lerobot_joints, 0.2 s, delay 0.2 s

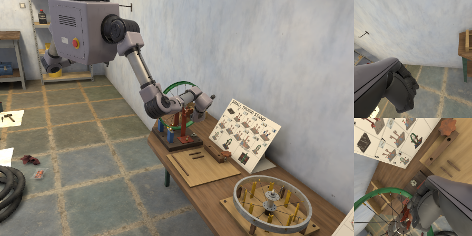R joints -9 37 100 69 -58 107, 465 -339 232, 48 86 -20, 14 -30 -94, 0, tips 21 43 81, 20 43 123, 5 43 74, -11 40 66, -27 38 59. L joints -5 39 126 17 -86 41, 441 419 361, 1 0 -100, -93 -37 0, 0, tips 21 -44 81, 20 -47 125, 5 -44 74, -11 -40 66, -27 -38 60. Torso joints 677. Base. Camera -774 -1124 871, 73 54 -42, 61 -79 6
{"right_j1.pos": -8.8, "right_j2.pos": 37.2, "right_j3.pos": 100.5, "right_j4.pos": 68.8, "right_j5.pos": -58.3, "right_j6.pos": 107.2, "right_grip.pos": 0, "right_thumb_x.pos": 20.7, "right_thumb_y.pos": 42.9, "right_thumb_z.pos": 80.6, "right_index_x.pos": 20.1, "right_index_y.pos": 43.1, "right_index_z.pos": 123.0, "right_middle_x.pos": 5.0, "right_middle_y.pos": 43.4, "right_middle_z.pos": 74.1, "right_ring_x.pos": -11.3, "right_ring_y.pos": 40.1, "right_ring_z.pos": 66.5, "right_little_x.pos": -27.0, "right_little_y.pos": 37.6, "right_little_z.pos": 59.4, "left_j1.pos": -4.9, "left_j2.pos": 38.9, "left_j3.pos": 126.5, "left_j4.pos": 17.1, "left_j5.pos": -85.6, "left_j6.pos": 41.5, "left_grip.pos": 0, "left_thumb_x.pos": 20.8, "left_thumb_y.pos": -43.9, "left_thumb_z.pos": 80.6, "left_index_x.pos": 20.4, "left_index_y.pos": -47.3, "left_index_z.pos": 124.6, "left_middle_x.pos": 5.0, "left_middle_y.pos": -43.9, "left_middle_z.pos": 74.1, "left_ring_x.pos": -11.3, "left_ring_y.pos": -39.9, "left_ring_z.pos": 66.1, "left_little_x.pos": -27.1, "left_little_y.pos": -37.7, "left_little_z.pos": 60.0, "t1.pos": 677.4, "forward.pos": 0.0, "left.pos": 0.0, "turn_left.pos": 0.0}

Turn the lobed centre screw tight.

{"right_j1.pos": -11.4, "right_j2.pos": 33.7, "right_j3.pos": 98.8, "right_j4.pos": 66.9, "right_j5.pos": -56.2, "right_j6.pos": 103.6, "right_grip.pos": 0, "right_thumb_x.pos": 20.8, "right_thumb_y.pos": 43.7, "right_thumb_z.pos": 80.1, "right_index_x.pos": 20.9, "right_index_y.pos": 50.0, "right_index_z.pos": 125.4, "right_middle_x.pos": 5.0, "right_middle_y.pos": 43.9, "right_middle_z.pos": 74.3, "right_ring_x.pos": -11.1, "right_ring_y.pos": 40.1, "right_ring_z.pos": 66.4, "right_little_x.pos": -26.9, "right_little_y.pos": 37.6, "right_little_z.pos": 59.3, "left_j1.pos": -5.0, "left_j2.pos": 39.1, "left_j3.pos": 126.5, "left_j4.pos": 17.3, "left_j5.pos": -85.5, "left_j6.pos": 41.6, "left_grip.pos": 0, "left_thumb_x.pos": 20.8, "left_thumb_y.pos": -44.0, "left_thumb_z.pos": 80.7, "left_index_x.pos": 20.1, "left_index_y.pos": -47.9, "left_index_z.pos": 125.0, "left_middle_x.pos": 5.0, "left_middle_y.pos": -43.4, "left_middle_z.pos": 74.5, "left_ring_x.pos": -11.1, "left_ring_y.pos": -39.9, "left_ring_z.pos": 66.0, "left_little_x.pos": -26.8, "left_little_y.pos": -37.0, "left_little_z.pos": 60.4, "t1.pos": 677.4, "forward.pos": 0.0, "left.pos": 0.0, "turn_left.pos": 0.0}
